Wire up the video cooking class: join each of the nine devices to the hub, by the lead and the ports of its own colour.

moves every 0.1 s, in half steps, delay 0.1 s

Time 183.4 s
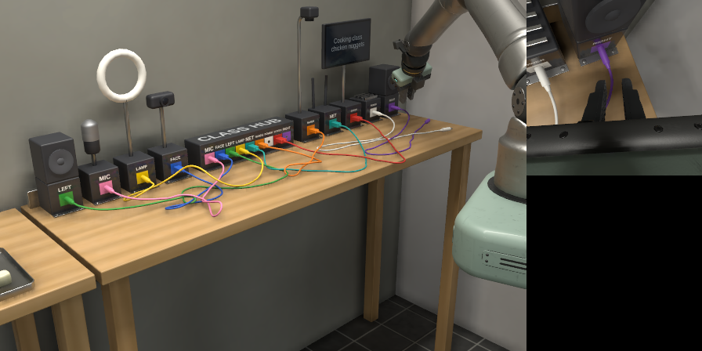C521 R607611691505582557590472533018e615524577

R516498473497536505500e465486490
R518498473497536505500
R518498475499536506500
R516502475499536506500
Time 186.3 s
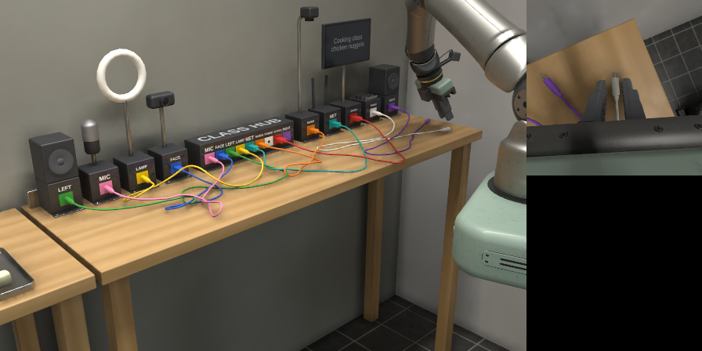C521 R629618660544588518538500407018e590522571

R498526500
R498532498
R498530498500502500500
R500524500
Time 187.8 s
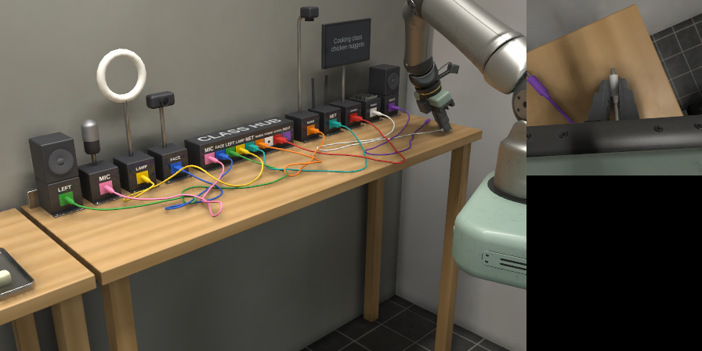C521 R629627659544588518537500407009e589527574

R499450496500488500500
R497422485500484500500
R494408472500480500500
R492400463500478500500
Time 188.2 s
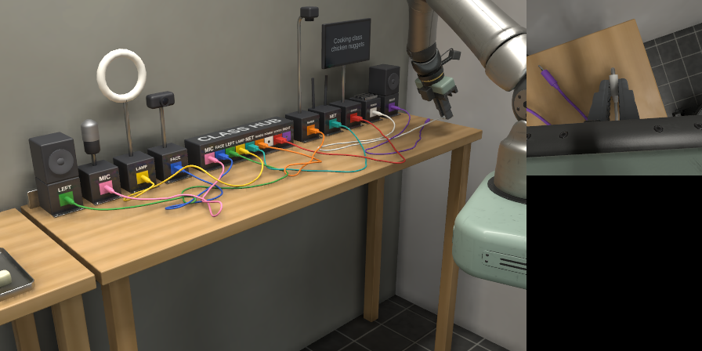C521 R629614657542588522546500411009e589519569

R485404460498478500500
R463422457498472500500e511420433
R438444455498466500500
R419470457500464500500
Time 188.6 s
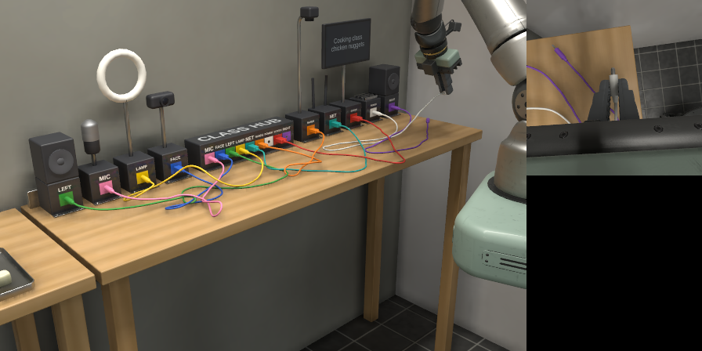C521 R623595648537588530563500423009e591499555

R406492460500464500500
R404500462500464500500
R402500463498462502500
R402500463498462502500
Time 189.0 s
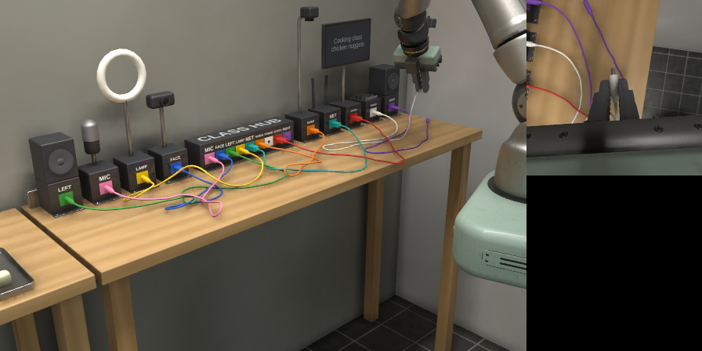C521 R603593639527588539582500443009e589490543

R404500462500464500500
R402502462500464500500
R404500462500462502500
R404500462500462502500
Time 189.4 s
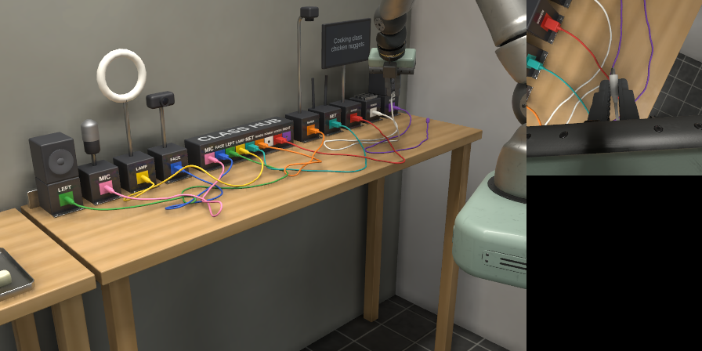C521 R581593630515588544595500469009e587486535

R404500462500462500500
R404500464500464500500
R402500463500464500500
R402500462500462500500
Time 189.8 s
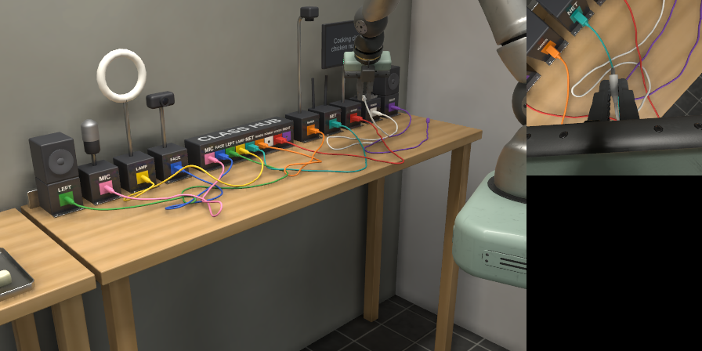C521 R560593621502588547600500497009e586484529

R402500462498462500500
R406500462498462502500
R406502464500462502500
R404512470500464502500
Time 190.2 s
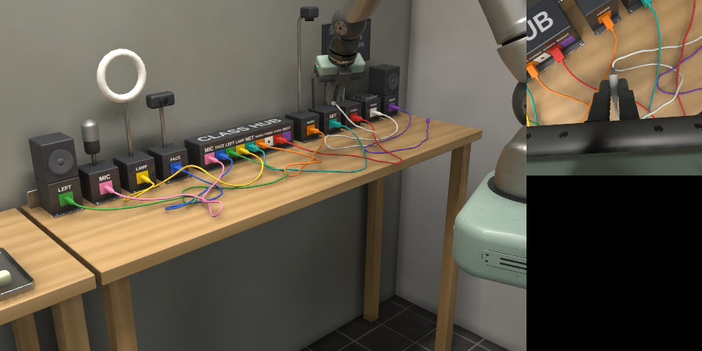C521 R539593613488589545597500526009e585484528

R404524478500464500500
R419544496500468500500
R432560511500474500500
R440568521500478502500
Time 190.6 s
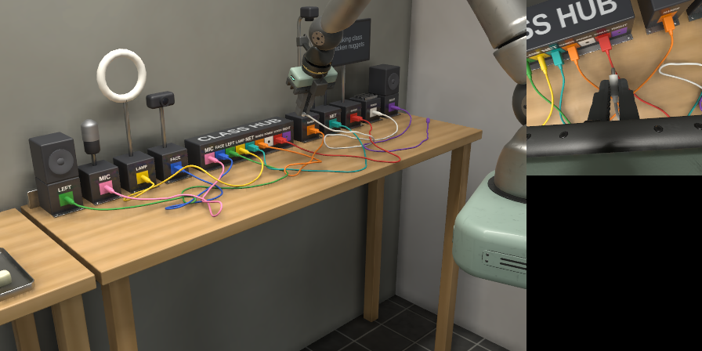C521 R520600609478589540587500549009e580488533

R446568521500480502500
R458564521500482502500
R467558519500486500500
R478544518502490500500
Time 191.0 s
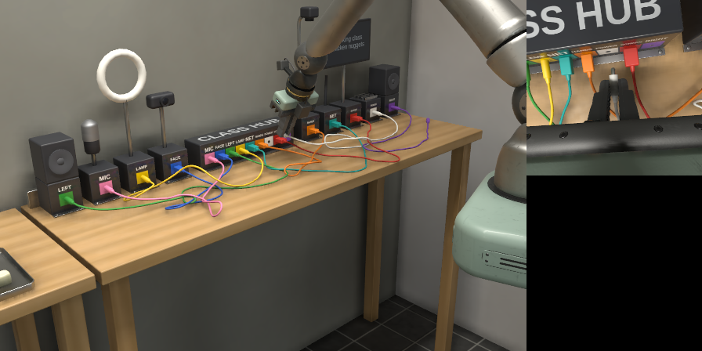C521 R509615614472589536579500561009e574500545

R487530511502494500500
R496516507500498500500
hold
hold
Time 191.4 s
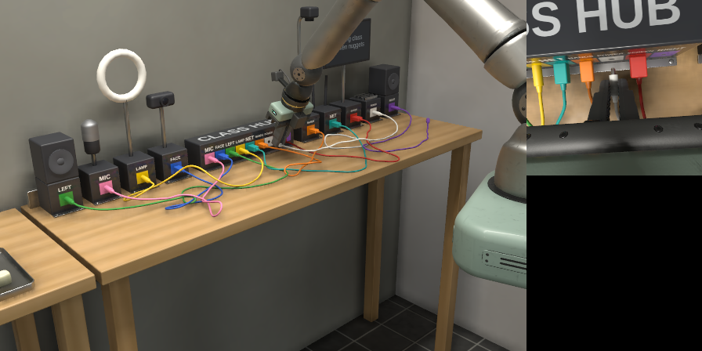C521 R506620616470589535577500564009e571506549

hold
hold
R495500505
R492500510500498500500
R489500512
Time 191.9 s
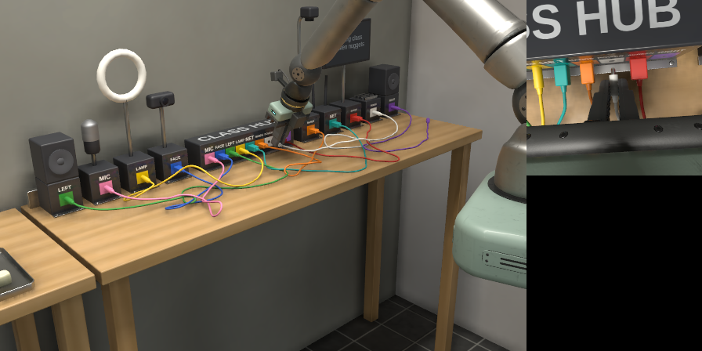C521 R505620617470589535576500564009e571507550

R492500510
R487500511
R486500515502500502500
R485500519
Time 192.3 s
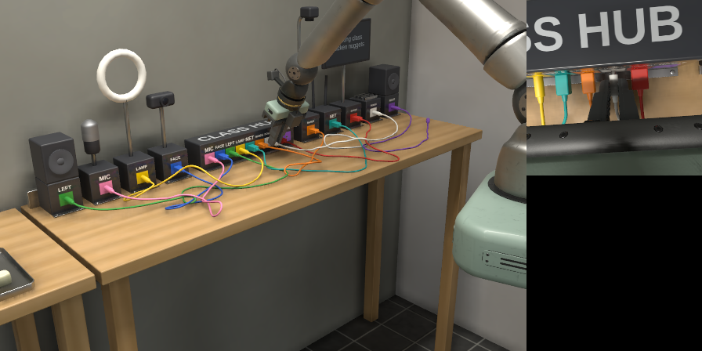C521 R504620619470589535576500565009e571509551

R483500521503500503500
R486500517
hold
hold
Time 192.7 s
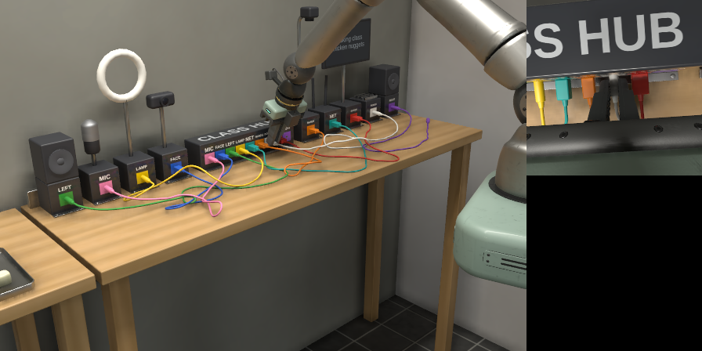C521 R503620620471589534576500565009e570510553

R491500512
R494500507
R498500502503500503500
R500500500
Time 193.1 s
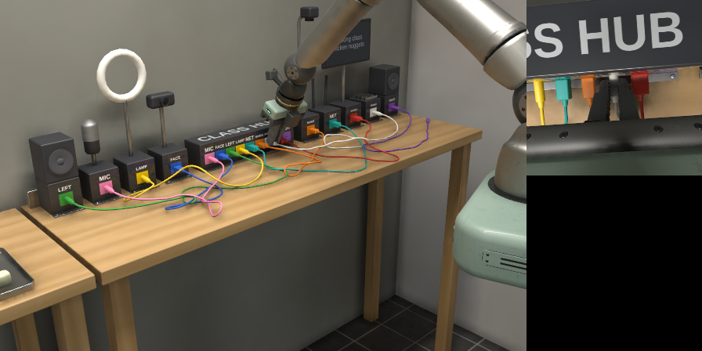C521 R503620620470589535576500565009e571510552

hold
R500498500500500500500
hold
hold
